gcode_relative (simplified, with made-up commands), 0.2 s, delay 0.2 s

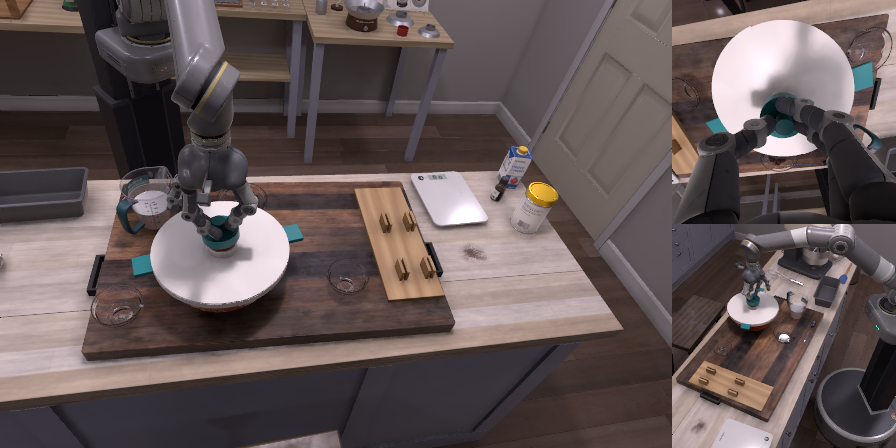R 705 -252 234, 0 0 -100, -74 -68 0, 20, tips 0 -22 175, 30 -2 173, 0 21 178, -30 94 176. Base. Camera 1213 -575 852, -41 56 -72, 72 68 12

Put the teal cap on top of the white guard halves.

G91 G1 X-0.3 Y0.7 Z-10.1 A0.0 B0.0 C0.0 S5.9
